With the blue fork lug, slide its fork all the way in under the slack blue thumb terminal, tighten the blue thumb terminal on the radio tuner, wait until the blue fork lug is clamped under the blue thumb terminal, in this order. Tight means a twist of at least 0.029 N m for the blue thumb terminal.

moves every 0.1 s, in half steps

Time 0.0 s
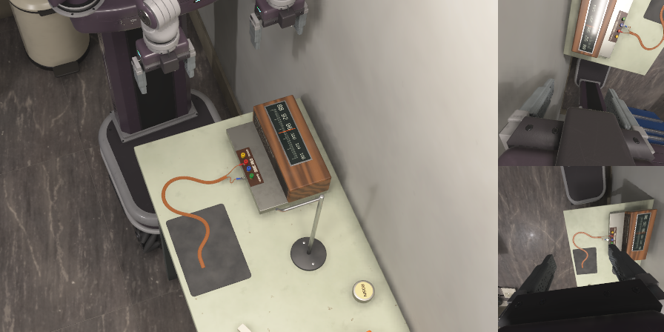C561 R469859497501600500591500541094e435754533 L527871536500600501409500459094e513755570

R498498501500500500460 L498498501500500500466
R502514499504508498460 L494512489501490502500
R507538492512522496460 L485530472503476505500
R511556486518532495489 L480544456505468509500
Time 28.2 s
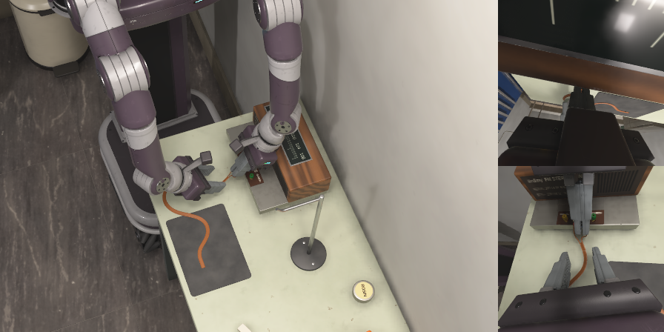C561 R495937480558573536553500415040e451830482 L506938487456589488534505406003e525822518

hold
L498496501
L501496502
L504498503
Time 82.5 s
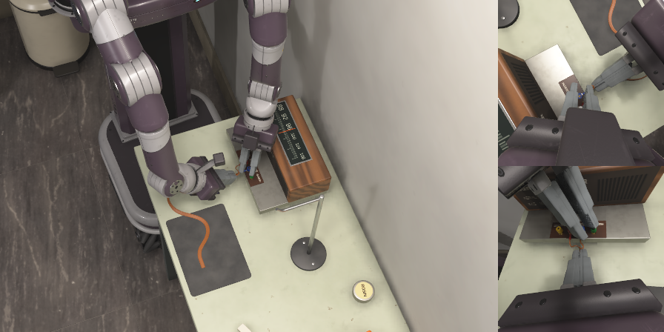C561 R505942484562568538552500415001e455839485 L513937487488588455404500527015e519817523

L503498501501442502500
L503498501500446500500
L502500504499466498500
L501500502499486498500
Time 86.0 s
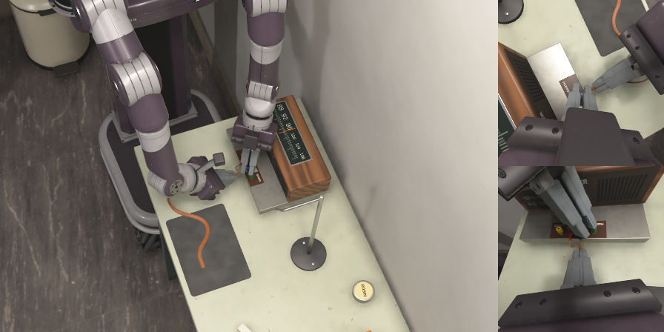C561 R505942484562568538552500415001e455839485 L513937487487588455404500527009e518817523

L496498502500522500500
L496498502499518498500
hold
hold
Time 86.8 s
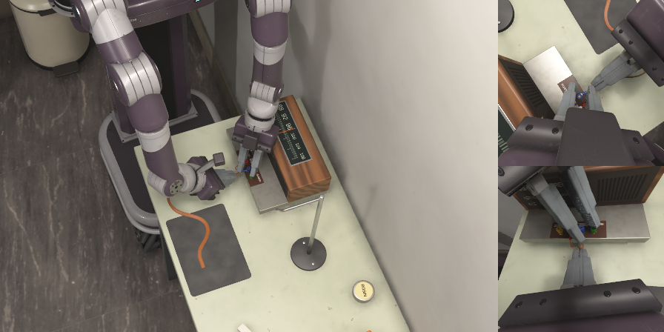C561 R505942484562568538552500415001e455839485 L512937487483588456407500536015e520817523

L503498501499458503500
L506498499499422503500
L507498501498402501500
L506498503500398500500
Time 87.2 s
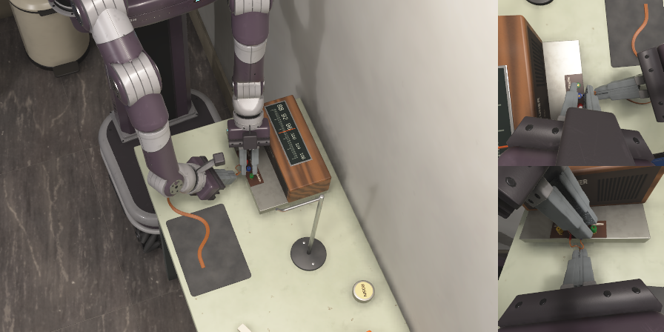C561 R505942484562568538552500415001e455839485 L514937487508588453401499483016e511817523

L507498505500396500500
L507498505500398500500
L506498508500398500500
L505498509500404500500
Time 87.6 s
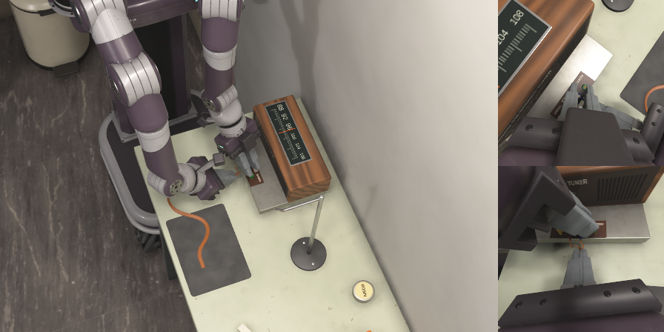C561 R505942484562568538552500415001e455839485 L516937488537588470438500422016e497817519

L500500509500436500500
L498500505500474500485
L499498503500496500500
hold
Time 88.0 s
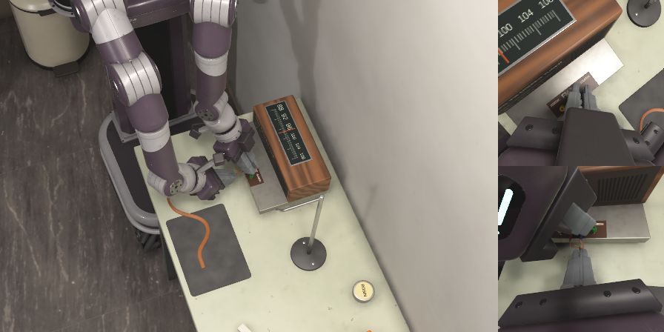C561 R505942484562568538552500415001e455839485 L516937489542588479454500411009e494818517

hold
L499496498500508500500
L498496496499540498500
L496496493499578498500
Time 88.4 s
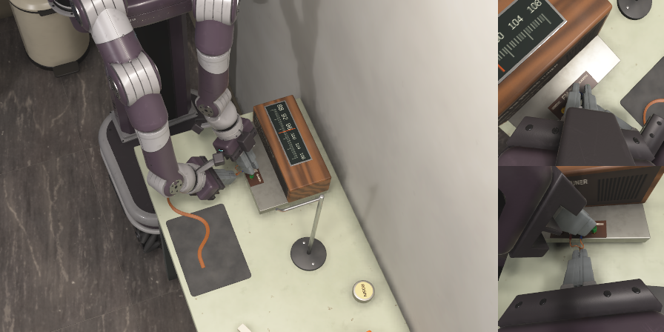C561 R505942484562568538552500415001e455839485 L516937488537588470438500422009e495818518

L494496492499598498500
L492496493502602499500
L492496493503606496500
L491496496502604495500
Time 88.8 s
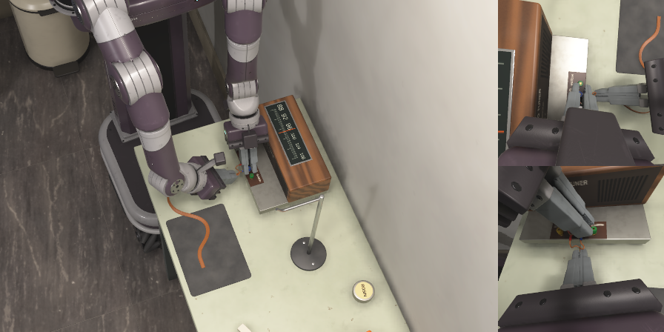C561 R505942484562568538552500415001e455839485 L514938488510588455403498475009e508817524

L494496497499570494500
hold
hold
hold
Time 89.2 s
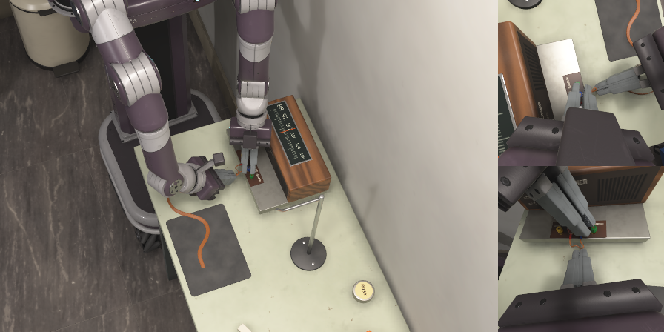C561 R505942484562568538552500414001e455839485 L514938488498589454400501506009e513817525

L496496497498502501500
hold
hold
hold
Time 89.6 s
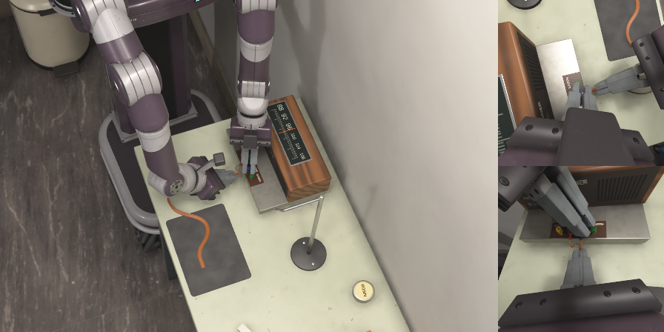C561 R505942484562568538552500415001e455839485 L514938488497589454400500506009e514817525

L495496496498516501500
L494496497498532501500
L496496497499526498500
L496496497
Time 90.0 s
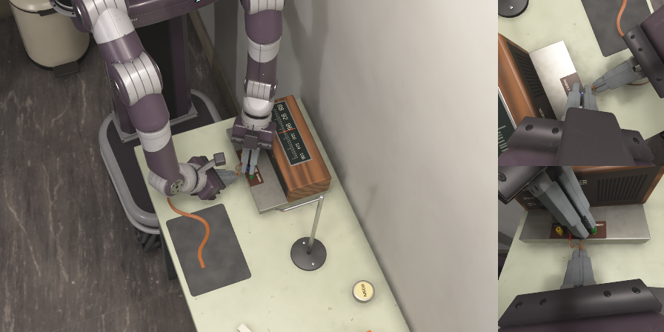C561 R505942484562568538552500415001e455839485 L513938488490589455402500521009e517817524

hold
hold
hold
L496496497498518501500
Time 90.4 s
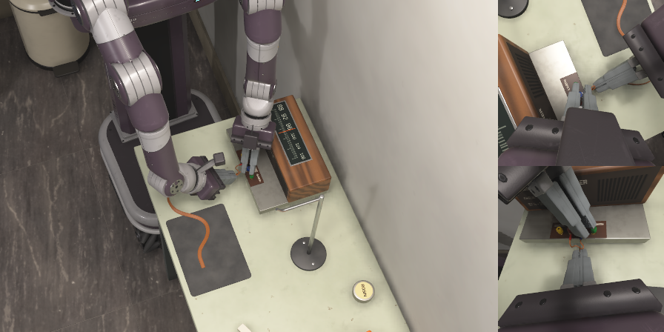C561 R505942484562568538552500415001e455839485 L513938488490589455402500522009e517817524

L495496498498534501500
L495496498497526499500
hold
L496496497497502499500
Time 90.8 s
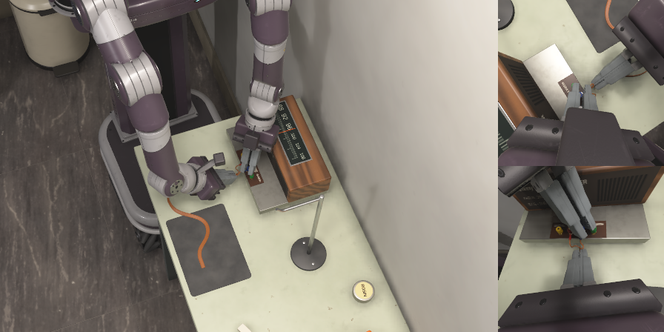C561 R505942484562568538552500415001e455839485 L513938488483589457407500536009e520817524

hold
hold
L498498501500500500500
hold
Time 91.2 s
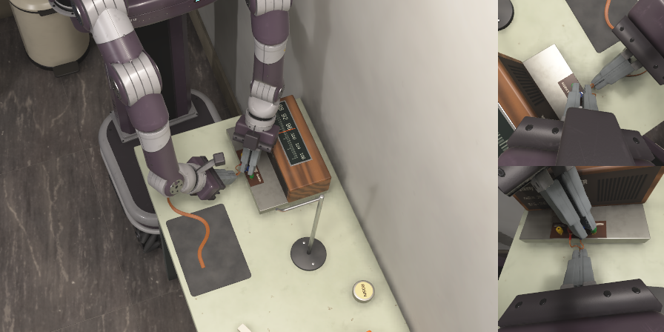C561 R505942484562568538552500415001e455839485 L513938488483589457407500537009e520817524

hold
hold
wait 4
L499498503500500500514
L499498503500500500506
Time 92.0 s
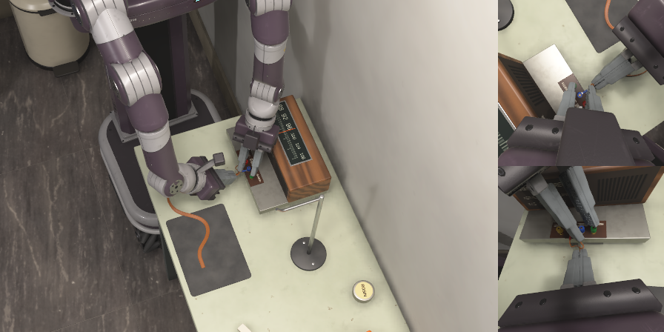C561 R505942484562568538552500415001e455839485 L513937488483589457407500537022e520817524

hold
hold
hold
L498486501
L497466499498500501540
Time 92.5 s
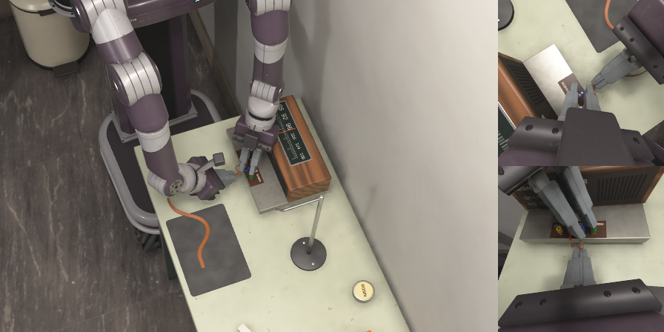C561 R505942484562568538552500415001e455839485 L513937488483589457407500537015e520817524

L493442508498500501540
L489422526500500500528
L484408542500500500500
L482402548
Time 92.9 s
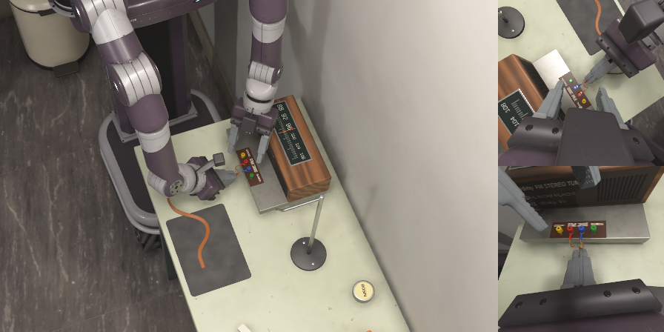C561 R505942484562568538552500415001e455839485 L511922492483588456407500537060e518802529

L484426538
L491464518
hold
hold
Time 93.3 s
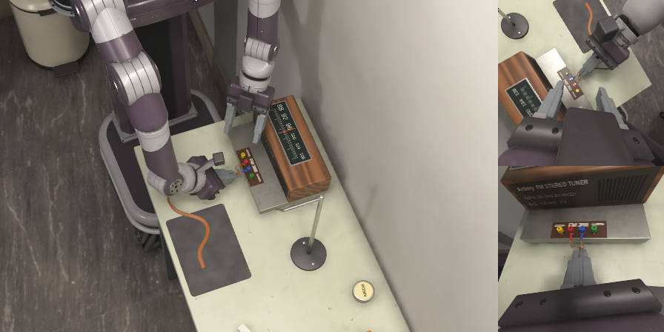C561 R505942484562568538552500415001e455839485 L509912497483588456407500537060e517792533

hold
hold
hold
L498498505
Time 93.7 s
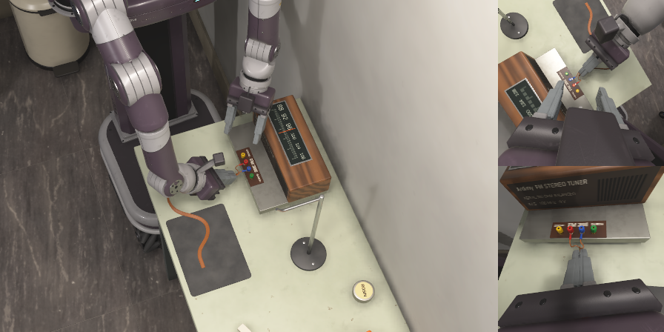C561 R505942484562568538552500415001e455839485 L509912496483588456407500537060e517792533

L499498503
hold
hold
L499498503
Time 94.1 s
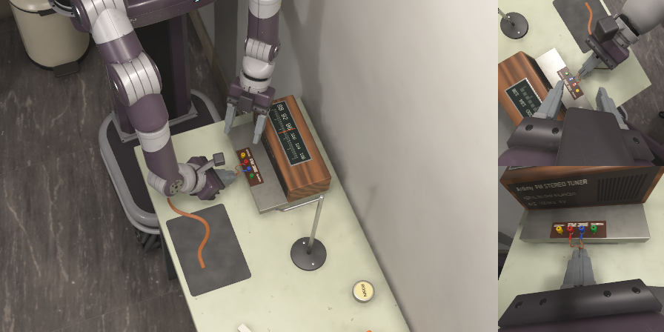C561 R505942484562568538552500415001e455839485 L509912497483588456407500537060e517792533

R495498503500504500500
R488498504500506500500
R486498503500508500500
R486496503500508500500
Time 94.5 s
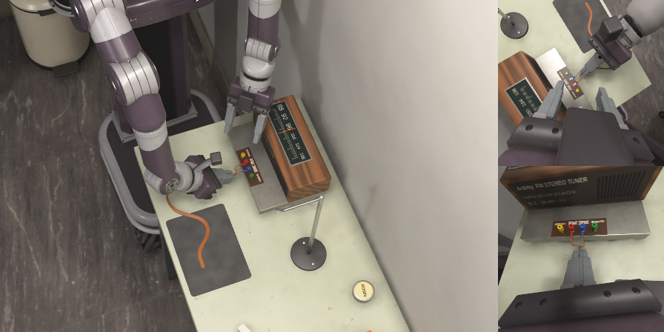C561 R503942484564568536549500413001e454838485 L509912497483588456407500537060e517792533

R486498503500506500500
R488498502500506500500
R492498502
hold
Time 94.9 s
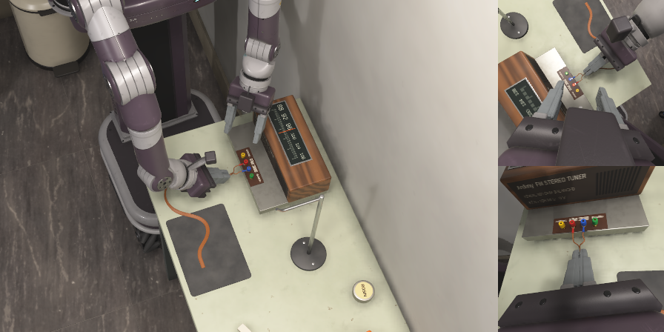C561 R501942484565568533545500411001e453837484 L509912497483588456407500537060e517792533

hold
hold
hold
R499498503500500500519
hold
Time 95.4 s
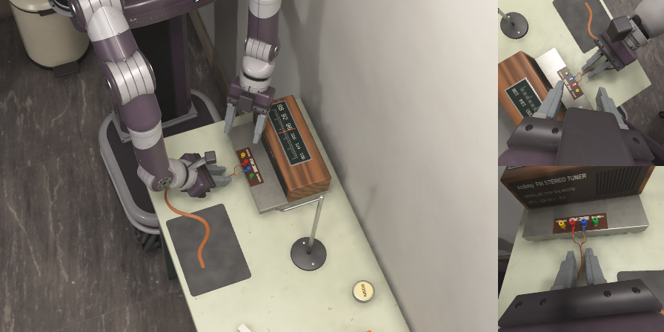C561 R501942484565568533545501411020e453837484 L509912497483588456407500537060e517792533

hold
R498498501
R496490500
R492478497
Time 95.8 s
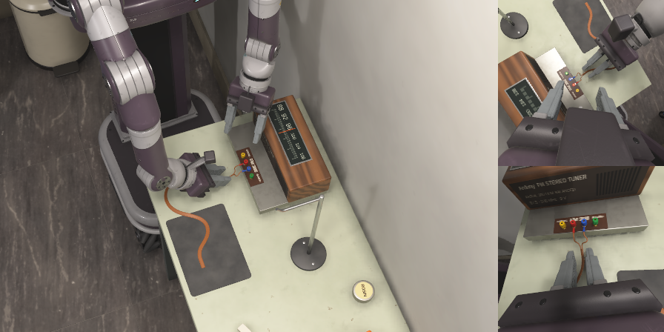C561 R500941484565568533545501411020e452837484 L509912497483588456407500537060e517792533

R487464496499500498540
R482456496
R477444494500500500500
R469432492
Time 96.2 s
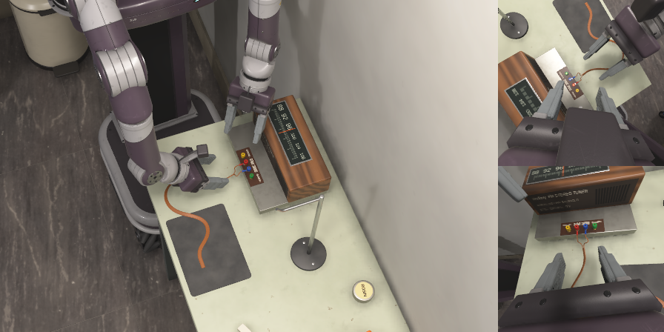C561 R496931482566568532544500410060e450828483 L509912497483588456407500537060e517792533

R464422487
R461420486
R470438491
R485466497
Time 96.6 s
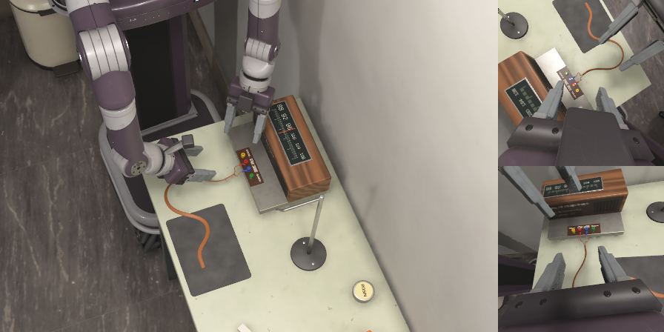C561 R489917480566568532544500410060e444813482 L509912497483588456407500537060e517792533

hold
hold
hold
hold
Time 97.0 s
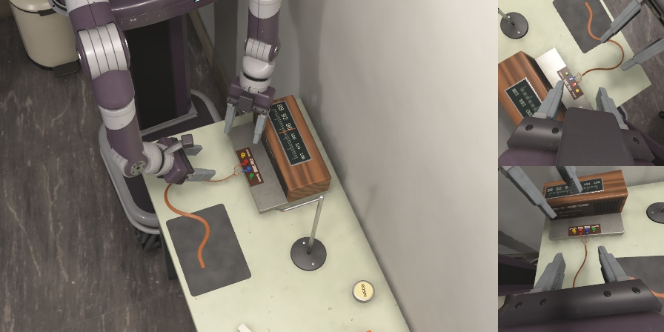C561 R489917480565568533545500411060e443812482 L509912497483588456407500537060e517792533

hold
hold
hold
hold
